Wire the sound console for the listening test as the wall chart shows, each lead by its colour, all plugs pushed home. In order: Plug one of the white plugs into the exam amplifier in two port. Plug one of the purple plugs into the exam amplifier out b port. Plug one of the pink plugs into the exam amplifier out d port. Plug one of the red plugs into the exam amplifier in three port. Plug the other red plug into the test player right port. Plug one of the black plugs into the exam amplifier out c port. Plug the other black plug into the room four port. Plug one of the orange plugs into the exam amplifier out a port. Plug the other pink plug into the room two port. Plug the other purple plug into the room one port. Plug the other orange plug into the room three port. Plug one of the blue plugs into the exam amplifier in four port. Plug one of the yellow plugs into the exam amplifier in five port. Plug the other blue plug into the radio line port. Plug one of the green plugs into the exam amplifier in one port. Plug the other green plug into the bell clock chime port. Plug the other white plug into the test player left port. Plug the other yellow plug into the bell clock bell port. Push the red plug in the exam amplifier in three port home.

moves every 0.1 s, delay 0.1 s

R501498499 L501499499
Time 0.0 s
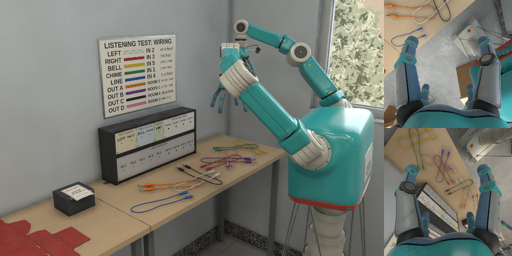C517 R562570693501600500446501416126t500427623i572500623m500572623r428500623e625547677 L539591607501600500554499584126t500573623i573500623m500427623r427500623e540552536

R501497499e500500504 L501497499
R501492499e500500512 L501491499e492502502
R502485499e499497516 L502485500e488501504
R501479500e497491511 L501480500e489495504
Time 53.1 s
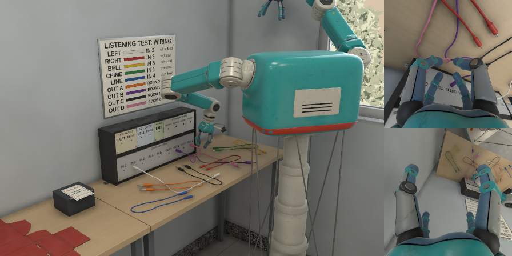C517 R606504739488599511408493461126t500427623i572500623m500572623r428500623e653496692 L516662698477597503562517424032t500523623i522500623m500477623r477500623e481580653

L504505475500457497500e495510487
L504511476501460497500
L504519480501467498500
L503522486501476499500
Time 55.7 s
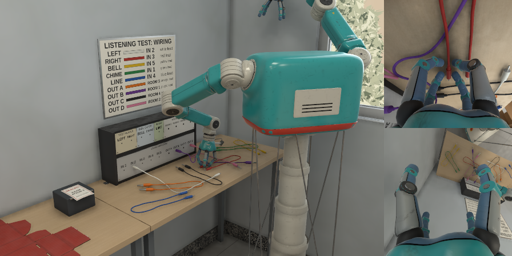C517 R606504738488599511408493461126t500427623i572500623m500572623r428500623e653496692 L519683682486599491597512481024t500518623i519500623m500481623r481500623e482594644

Li495500500m500505500r506500500
Lt500496501i495500500m500505500r506500500
Lt500496501i495500500m500506500
Lt500496500i495500500m500500499r501500499
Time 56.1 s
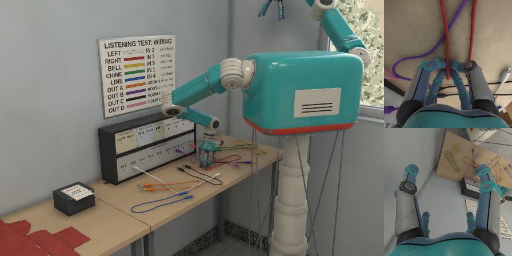C517 R606504738488599511408493461126t500427623i572500623m500572623r428500623e653496692 L519683683486599491597512481014t500513623i513500623m500485624r486500624e482594644

Lt500495500i499500500m500500499
Lt500494496i491500495m500512494r512500494
Lt500484489i476500484m500527484r528500483
Lt500479484i469500476m500533476r533500476
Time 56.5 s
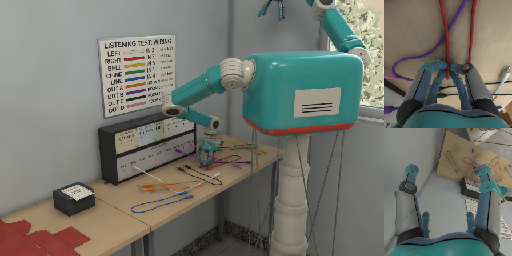C517 R606504738488599511408493461126t500427623i572500623m500572623r428500623e653496692 L519683683486599491597512481011t500510624i512500624m500485623r486500624e482594644

hold
Li472500477m500533474r533500474
L499498498t500482487i471500476m500534473r534500473
L499493498t500481486i470500475m500535472r535500471
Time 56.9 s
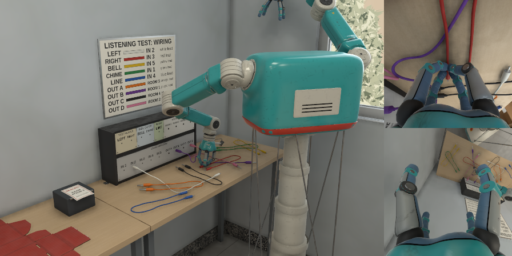C517 R606504738488599511408493461126t500427623i572500623m500572623r428500623e653496692 L519683682486599491597512481005t500506621i508500622m500487623r489500623e482594644

L500482499t500480485i470500474m500536471r536500470e494488502
L500472499i469500472m500537469r536500468
L500473499t500479484m500537468r537500468
L499480499t500478483i468500470m500538466r538500466
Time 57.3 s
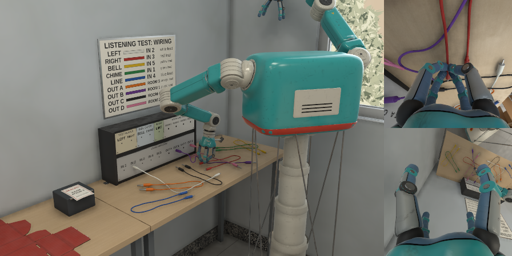C517 R606504739488599511408493461126t500427623i572500623m500572623r428500623e653496692 L519676682486599491597512481005t500506621i508500622m500488624r489500624e480590644

L500489500t500478482i467500469m500539465r538500465
Lr539500464
hold
L500499499
